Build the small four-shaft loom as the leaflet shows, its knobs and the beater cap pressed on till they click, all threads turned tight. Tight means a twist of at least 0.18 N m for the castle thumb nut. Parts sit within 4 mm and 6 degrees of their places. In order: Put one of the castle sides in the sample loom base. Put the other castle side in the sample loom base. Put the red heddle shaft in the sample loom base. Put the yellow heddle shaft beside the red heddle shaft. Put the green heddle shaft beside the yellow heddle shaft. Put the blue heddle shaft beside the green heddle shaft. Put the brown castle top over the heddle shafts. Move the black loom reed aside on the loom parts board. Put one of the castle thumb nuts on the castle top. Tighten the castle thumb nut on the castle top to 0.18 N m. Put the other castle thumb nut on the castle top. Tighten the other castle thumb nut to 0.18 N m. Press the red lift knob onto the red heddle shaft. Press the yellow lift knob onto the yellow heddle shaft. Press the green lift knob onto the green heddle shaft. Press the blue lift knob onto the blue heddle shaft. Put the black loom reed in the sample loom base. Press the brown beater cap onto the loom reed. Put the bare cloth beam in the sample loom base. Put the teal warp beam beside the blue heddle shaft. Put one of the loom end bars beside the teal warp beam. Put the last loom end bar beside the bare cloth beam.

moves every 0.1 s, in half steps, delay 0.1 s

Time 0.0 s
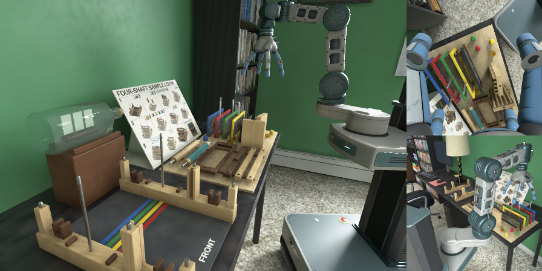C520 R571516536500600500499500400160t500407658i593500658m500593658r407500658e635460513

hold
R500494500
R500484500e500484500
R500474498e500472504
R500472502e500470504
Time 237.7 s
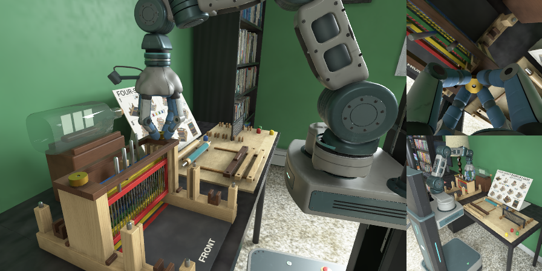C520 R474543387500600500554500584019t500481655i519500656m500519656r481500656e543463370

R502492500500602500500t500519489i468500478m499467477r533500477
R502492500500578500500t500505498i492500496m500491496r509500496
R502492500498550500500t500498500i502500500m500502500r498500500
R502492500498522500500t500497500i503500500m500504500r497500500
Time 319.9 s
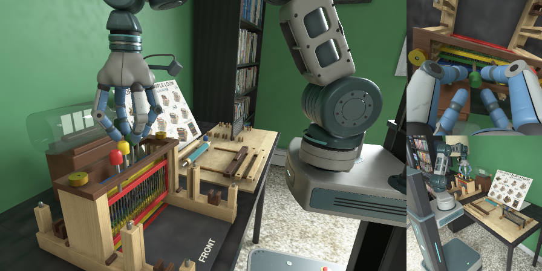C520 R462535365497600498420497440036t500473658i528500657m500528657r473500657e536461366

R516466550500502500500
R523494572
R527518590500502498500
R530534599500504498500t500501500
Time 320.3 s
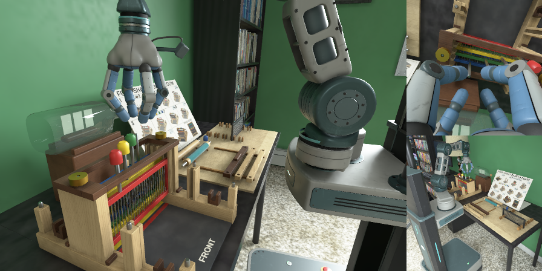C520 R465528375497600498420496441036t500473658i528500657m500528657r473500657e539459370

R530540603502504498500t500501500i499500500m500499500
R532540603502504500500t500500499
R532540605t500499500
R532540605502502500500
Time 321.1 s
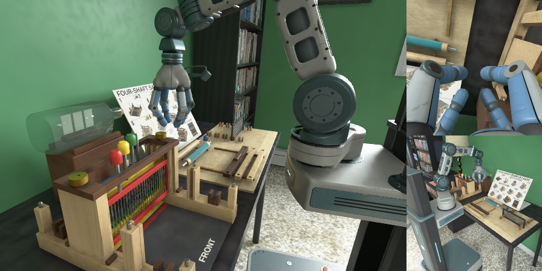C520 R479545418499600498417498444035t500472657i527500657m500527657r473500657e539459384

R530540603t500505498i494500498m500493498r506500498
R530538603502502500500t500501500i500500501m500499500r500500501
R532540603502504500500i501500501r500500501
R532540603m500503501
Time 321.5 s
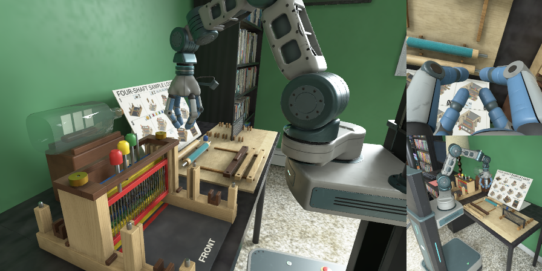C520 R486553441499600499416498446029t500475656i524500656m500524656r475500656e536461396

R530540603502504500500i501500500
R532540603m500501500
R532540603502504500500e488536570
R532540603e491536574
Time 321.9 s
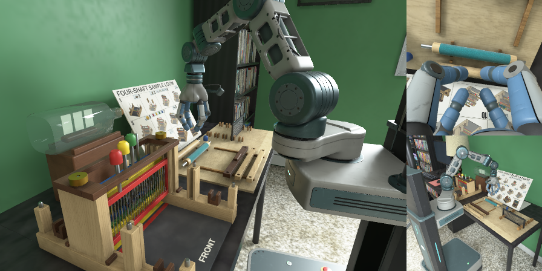C520 R493562462499600499415499448033t500474657i526500657m500526657r474500658e532465411

R532542603502504500500r501500500e491536578
R530540605
R528538601502502500500
R527536593502502500500i499500500r501500499
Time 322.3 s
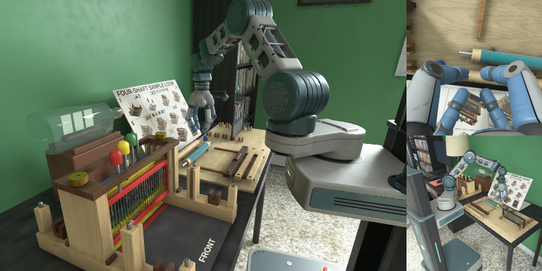C520 R500571485499600499413499450033t500474657i526500657m500526657r474500658e531473428

R523530572t500501500m500499500r501500500
R516518547502502500500
R507508521
hold
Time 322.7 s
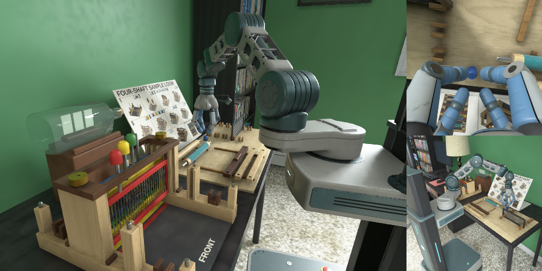C520 R505577500500600500413500451032t500474657i525500657m500526657r475500657e530479441

hold
Rr499500500
hold
R500504498
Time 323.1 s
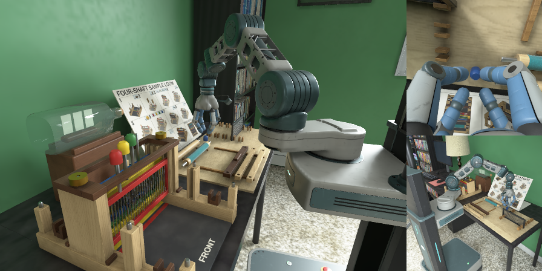C520 R505577501500600500413500451031t500475657i525500657m500525657r475500658e530480442

R498512496
R498524496
R498534498
R500536498
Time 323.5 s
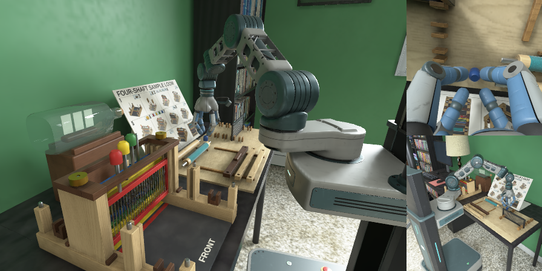C520 R505580501500600500413500451031t500475657i525500657m500525657r474500658e530481442

R500528498
R500518500t500512500i489500500m500489500r512500500
R500508500
R500502500t500505500i495500500m500495500r506500499
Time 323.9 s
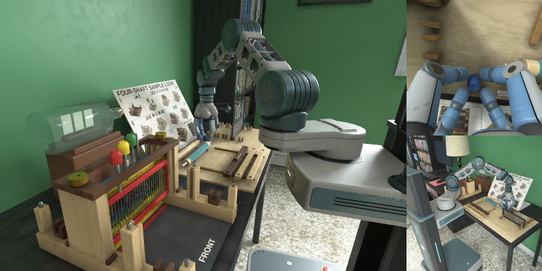C520 R504586500500600500413500451027t500477658i524500657m500524657r476500658e529483444

Rt500509494i486500492m500485492r515500491
Rt500521485i468500477m500467477r533500476
Rt500531476i455500461m500455460r545500460
Rt500531477i456500461m500455460r545500460
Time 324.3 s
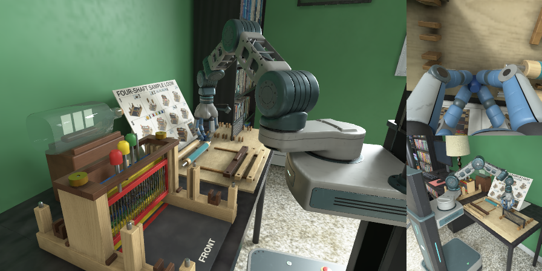C520 R504587500500600500413500451016t500483656i517500657m500518657r482500657e529483444

Rt500530478i456500461
Rm500455460
R500498500
R500484500
R498466496
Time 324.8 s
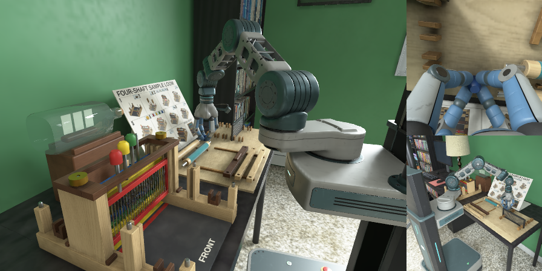C520 R504586500500600500413500451014t500484655i517500656m500518657r483500656e529483444

R494446481
R487434461500498500500e505470453
R480440434500496500500
R472452413500496500500
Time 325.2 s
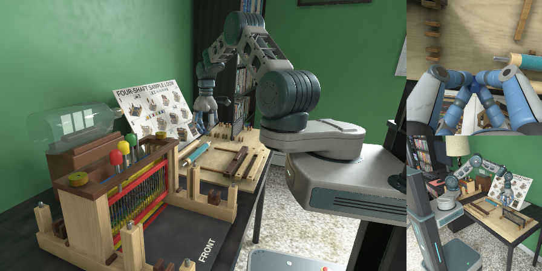C520 R503576496500600501413500451014t500484655i517500656m500518657r483500656e530478437

R466460401498494498500
R466462397498494498500
R466464395498494500500
R466464395500496500500t500529479m500455459
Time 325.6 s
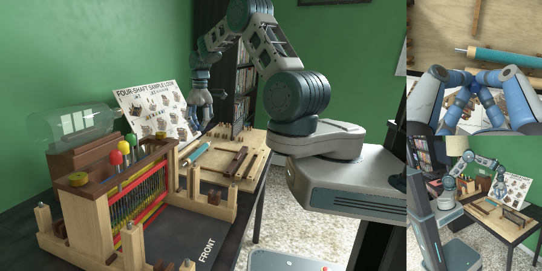C520 R496567477500600501415500447014t500484655i517500656m500518657r483500656e530470421

R466464397500496500500
R464464398498494498500
R466464397498494498500
R466464397498494500500
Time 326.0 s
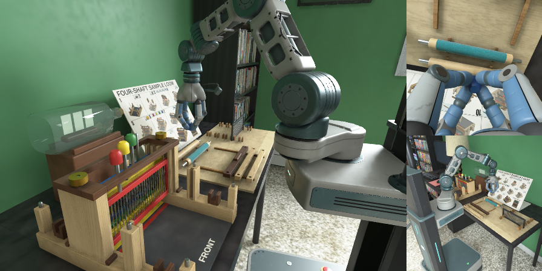C520 R489559454500600501417500444014t500484655i517500656m500517656r483500656e532464405

R466462395498494500500e515490438
R466462395500494500500
R466464397500494500500
R466464397
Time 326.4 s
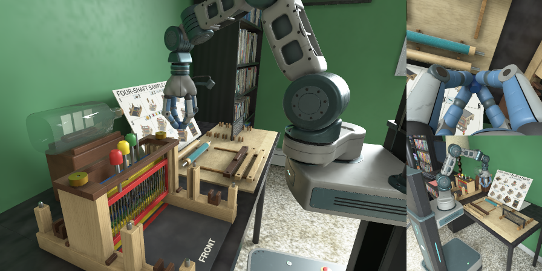C520 R481551432500600501419500441014t500484655i517500656m500517656r483500656e536461391

R464464398498496500500
R466464395498494500500
R466464397498494500500
R466464399500494500500
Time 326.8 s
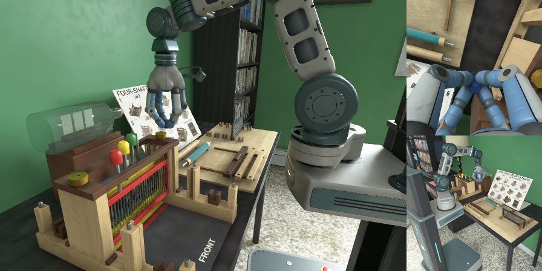C520 R474543410500600501421500438014t500484655i517500656m500517656r483500656e537459381

R464464398500494500500t500529480m500455458
R466464397498494500500e488512465
R468468403498494500500
R472476413
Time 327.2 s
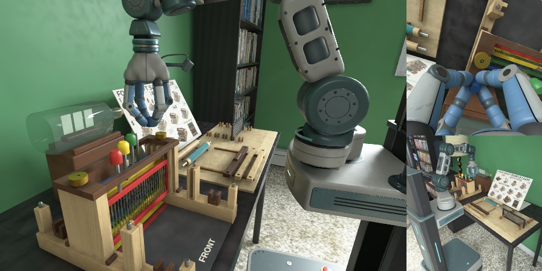C520 R466535388500600501424500435014t500484655i517500656m500517656r483500656e536460373

R479496444500498500500
R491514475
R497514494498498500500
hold
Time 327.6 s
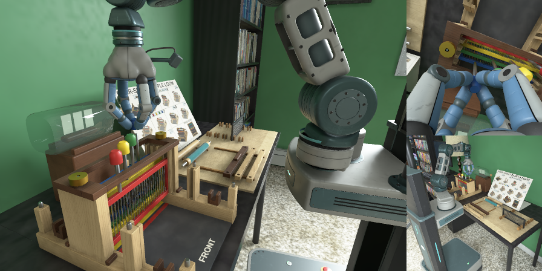C520 R462534375500600501425501434014t500484655i517500656m500517656r483500656e533462369

hold
hold
R500500500
hold
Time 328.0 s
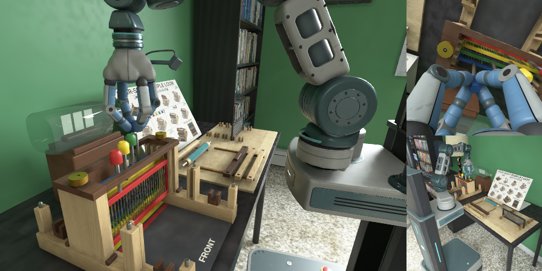C520 R462535375500600500426500433014t500484655i517500656m500517656r483500656e533462369

R500502502498500502500
R502506504497500506500
R502510504497500506500t500528481i456500460m500454457r544500461
R502510500498500504500
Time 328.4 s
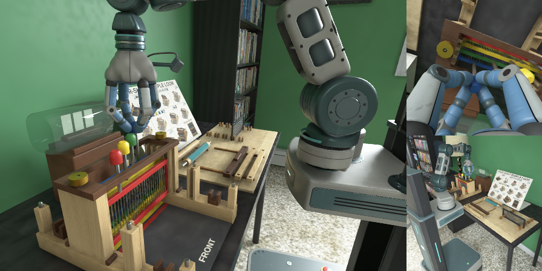C520 R462536376497600499426497433014t500484655i517500656m500517656r483500656e534461370

R500512500
R500512500
R500512500
R500510500
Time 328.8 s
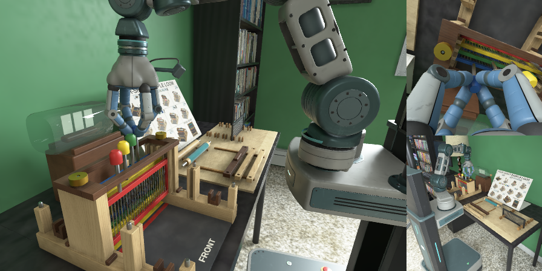C520 R462538375496600498426496433014t500484655i516500656m500517656r483500656e535461370

hold
R500500500
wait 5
R500506502
R500512502
R500516500
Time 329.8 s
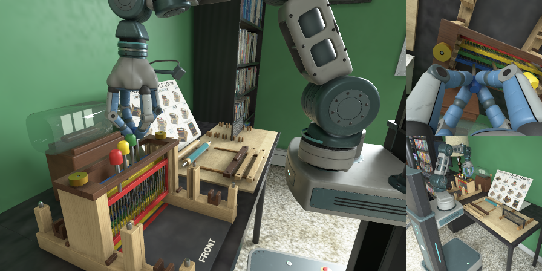C520 R462539375496600498426496433014t500484655i516500656m500517656r483500656e535461370

R500520500
R500520500
Rt500530478i456500461m500456461r545500460
hold
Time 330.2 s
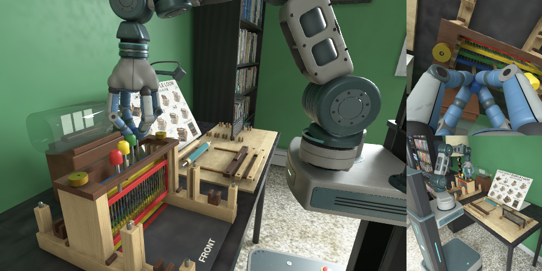C520 R462539376495600498426495433014t500484655i516500656m500517656r483500656e535461370

hold
R500510500
R498502500t500523485i464500473m500464473r537500472
R498500500t500508496i486500493m500486493r514500493
Rt500499500i501500500m500501500r499500500
Rt500497500i503500500m500503500r497500500
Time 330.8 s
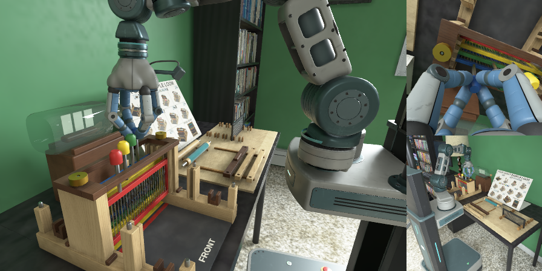C520 R462539376496600498426496433016t500483655i517500656m500518657r482500657e535461370

Rt500496500i505500500m500505500r495500500
Rt500492501i508500500m500507500r492500500
Rt500491501i508500500m500507500
Rt500495502i505500501
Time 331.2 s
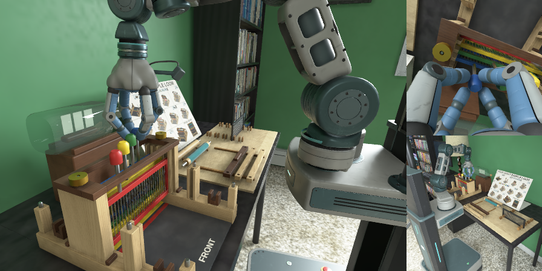C520 R462539376496600498426496433029t500476656i524500656m500524657r476500657e535461370

Rt500498501m500502501
hold
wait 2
R500496500
R500484500
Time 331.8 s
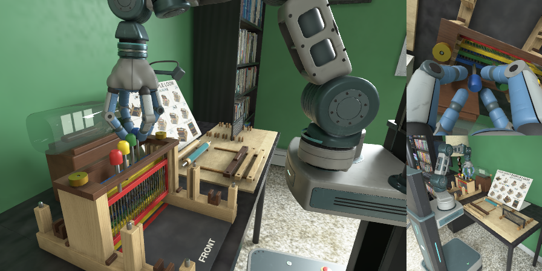C520 R462539376496600498426496433036t500473657i527500657m500527658r473500657e535461370

R502470504
R510458517500502500500
R518456534
R533474559500504500500
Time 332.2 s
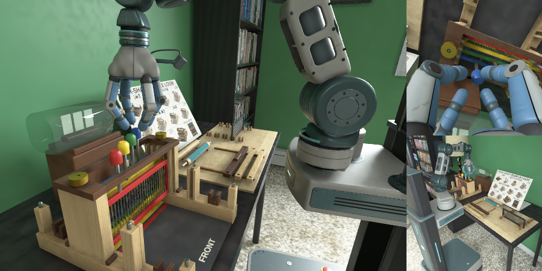C520 R463532378496600499425496434036t500473657i527500657m500527658r473500657e537460370

R544500579500506498500
R551514593500506498500
R552520597500506498500
R554522596502506498500
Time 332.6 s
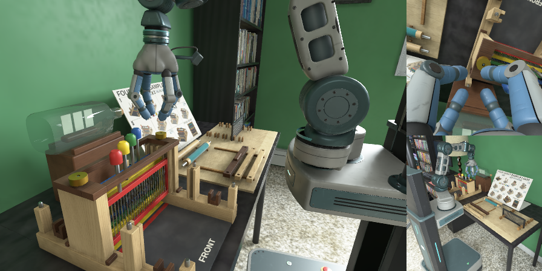C520 R473532395496600498423496436036t500473657i527500657m500527658r473500657e543457374

R552522597502506498500t500501500i499500500m500498499
R552522597502508500500m500499500r501500500
R554522596500508500500
R554522596502506498500
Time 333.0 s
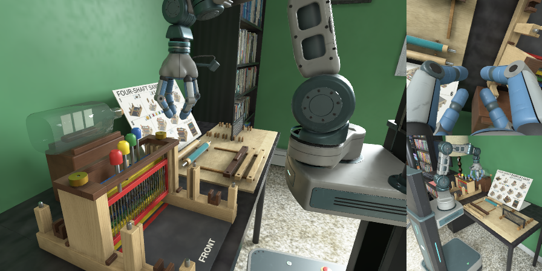C520 R484537415496600499420496440034t500473657i527500657m500527657r473500657e546455380

R552522597502506498500
R552522597502506498500e496506533
R554522596502506498500m500498499e492510537
R554522596502508498500m500499500e493512543
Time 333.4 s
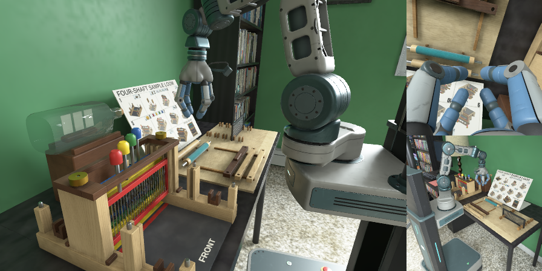C520 R495542436498600499417497444034t500474657i527500657m500527658r474500657e546455387

R552522597502508500500
R552522597500506500500
R552522597500506500500m500499500
R552522597502506498500t500504498i494500498m500494497r505500498
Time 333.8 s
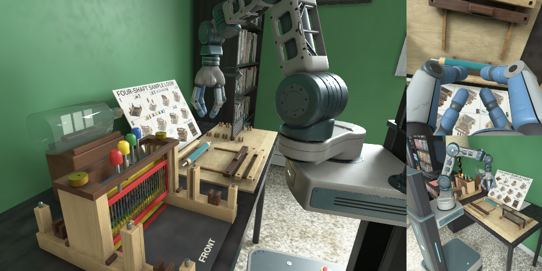C520 R507546456498600499415497448033t500474657i527500657m500526658r474500657e545458397

R554522596502508498500t500501500i499500500m500500499r501500500
R552522597502508500500m500501500
R554522596502506500500
R553522594502506498500r499500501
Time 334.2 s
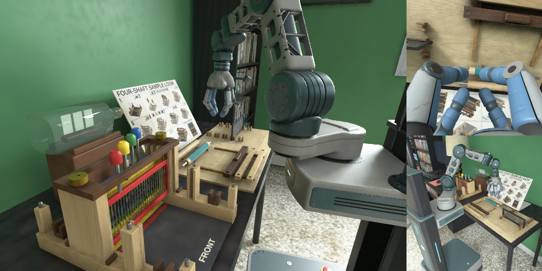C520 R518551477498600499412498452031t500475657i525500657m500524657r475500657e543461412

R551522595502506498500
R552522597502506500500
R554522596502506500500
R554522596500508500500r501500500e510536581
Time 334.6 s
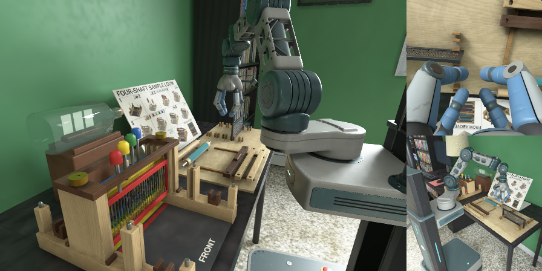C520 R530556497499600500410499456031t500474657i525500657m500525657r474500657e543465428

R552522597500508500500e513540579
R551522593502506500500t500504498i494500498m500494498r507500497
R548520587502506500500t500501500i499500500m500501500r501500500
R536516566t500505498i493500497m500493497r508500497
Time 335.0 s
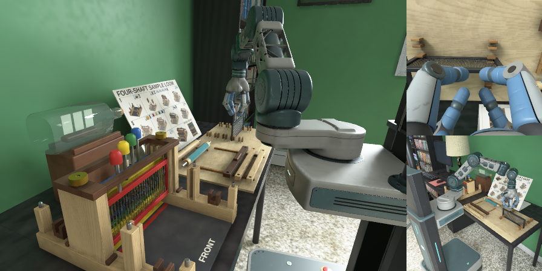C520 R541561517500600499408499461027t500476657i523500657m500523656r478500656e546473446

R523510544502502500500t500499501i502500501m500502501r497500501
R510502519r497500501
R503500506
hold
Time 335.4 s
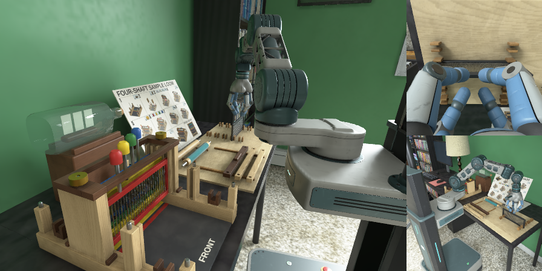C520 R545562525500600500407500462028t500476657i523500657m500523657r477500657e548477456

hold
R500508498
R498518498500502500500
R498528500
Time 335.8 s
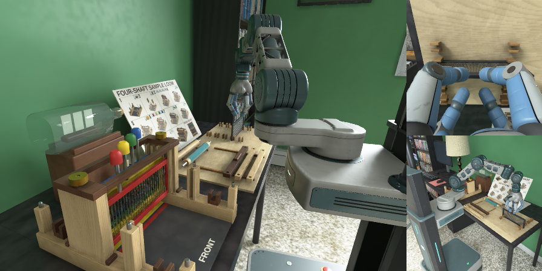C520 R545564525500600500407500462029t500476657i524500657m500524657r476500657e548477456

R498532500
R500528500
R500520500t500506500i495500500m500495500r505500500
R500510500t500512500i489500500m500489500r511500500
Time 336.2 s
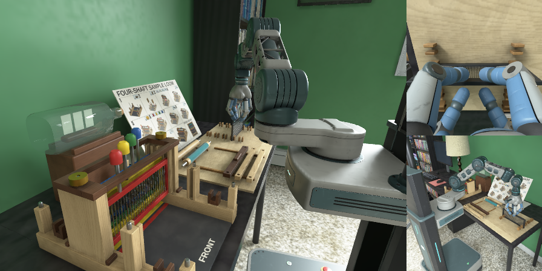C520 R545570525500600500407500463029t500476657i524500657m500524657r476500657e548480457

R500504500t500509500i491500500m500491500r509500500
R500502500t500509496i486500494m500486494r514500494
Rt500519486i470500479m500470479r530500479
Rt500530477i457500463m500456462r544500462
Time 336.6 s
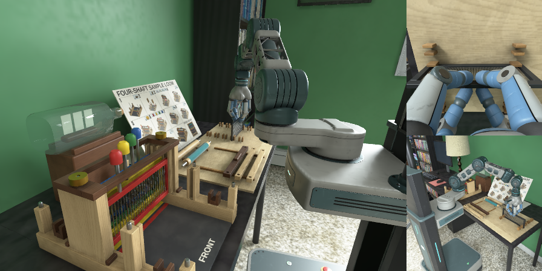C520 R545571525500600500407500463012t500485657i515500657m500516657r484500657e548480457

Rt500530477i457500461m500456460r544500460
Rm500457461r543500461
Rt500528479
hold
R500490498
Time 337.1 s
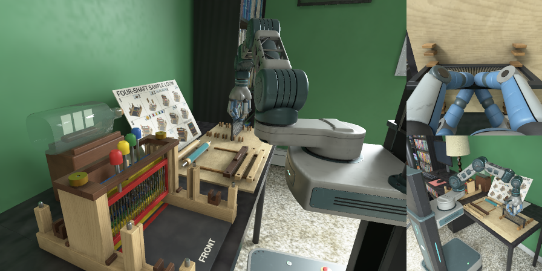C520 R545571525500600500407500463008t500487655i513500655m500514656r486500656e548480457

R500474498
R500448496
R497422492
R494412481e498472466
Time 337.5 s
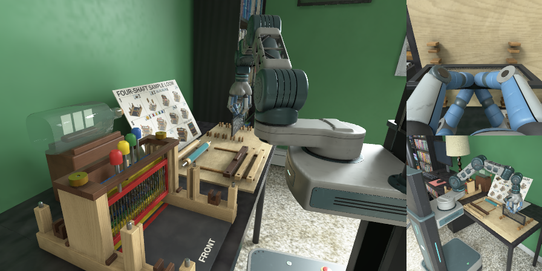C520 R545563525500600500407500463008t500487655i513500655m500514656r486500656e548478456

R490416469
R485428455
R481440444
R476454430
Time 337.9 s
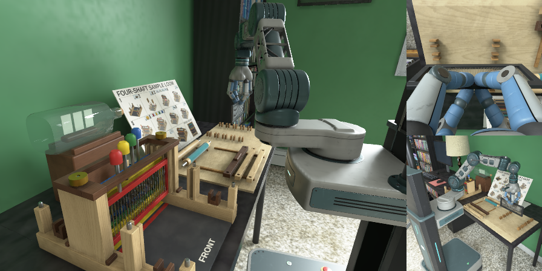C520 R542546517500600501407500463008t500487655i513500655m500514656r486500656e548471447

R472466419
R469478407
R464488398
R463494392
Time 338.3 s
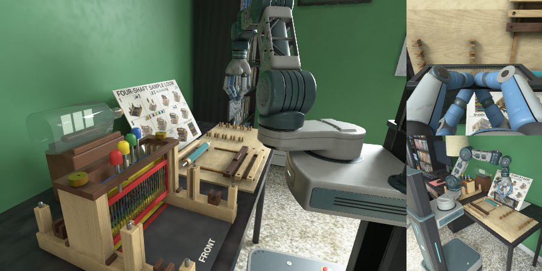C520 R536540499500600501407500463008t500487655i513500655m500514656r486500656e546463431

R463496390
R463496390
R461496390
R463498390
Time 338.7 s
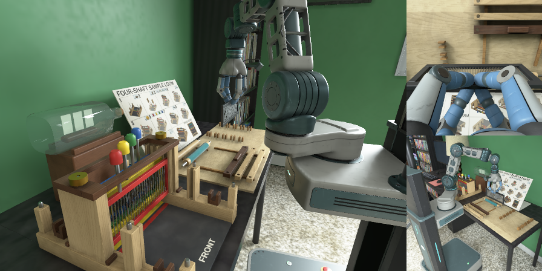C520 R528539476500600501407500463008t500487655i513500655m500514656r486500656e547458410

R463498390t500527480
R463496390
R461496390
R461496390
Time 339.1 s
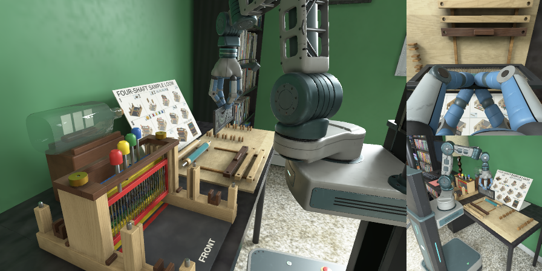C520 R520539452500600501407500463008t500487655i513500655m500514656r486500656e551454391

R463496390
R463496390
R463496390
R461496390
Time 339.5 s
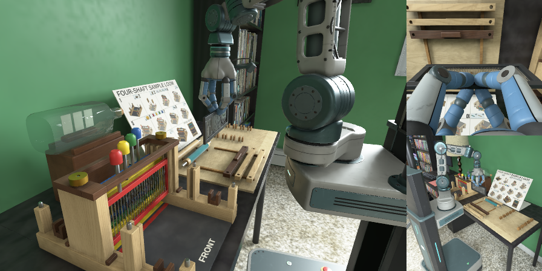C520 R511538428500600501407500463008t500487655i513500655m500514656r486500656e557453377

R461496392
R463496392
R463496390
R463498390t500527481m499457460r543499461
